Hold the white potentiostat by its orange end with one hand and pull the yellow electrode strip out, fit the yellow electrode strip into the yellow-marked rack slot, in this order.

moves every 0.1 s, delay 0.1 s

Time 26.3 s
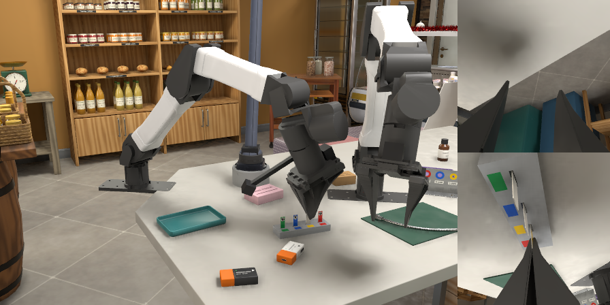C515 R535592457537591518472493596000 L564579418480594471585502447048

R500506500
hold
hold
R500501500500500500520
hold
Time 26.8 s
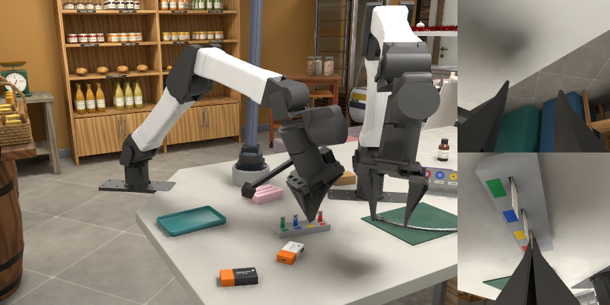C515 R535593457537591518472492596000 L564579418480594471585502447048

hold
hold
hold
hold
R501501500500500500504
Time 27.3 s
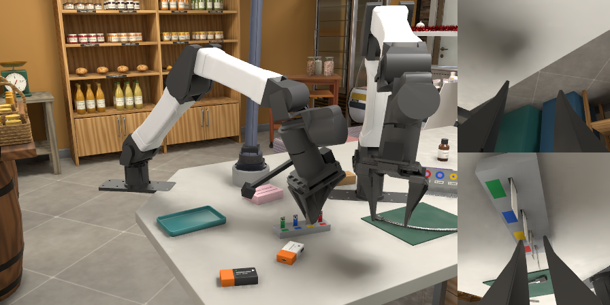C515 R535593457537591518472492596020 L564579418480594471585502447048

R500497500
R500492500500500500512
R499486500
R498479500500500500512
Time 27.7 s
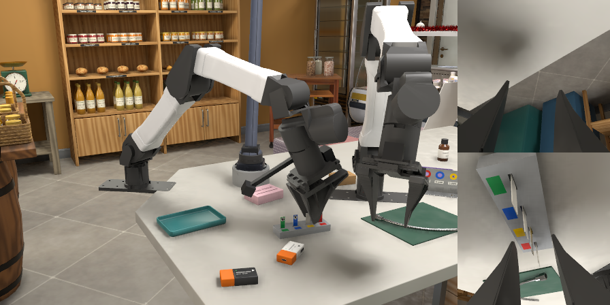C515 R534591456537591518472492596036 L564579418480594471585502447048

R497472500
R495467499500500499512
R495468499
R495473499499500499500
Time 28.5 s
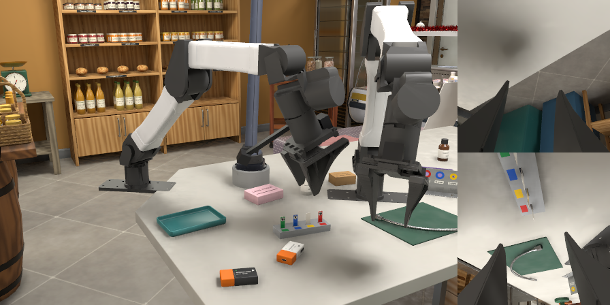C515 R532576456538591518472493596060 L564579418480594471585502447048

hold
hold
hold
R500500500
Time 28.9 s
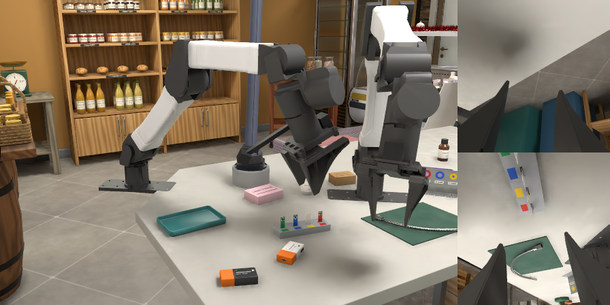C515 R532576456538591518472493596060 L564579418480594471585502447048

hold
hold
hold
hold
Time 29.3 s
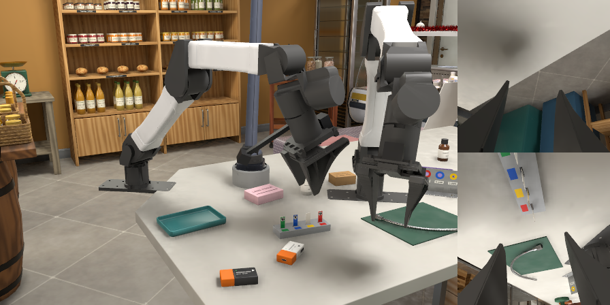C515 R532576456538591518472493596060 L564579418480594471585502447048

done
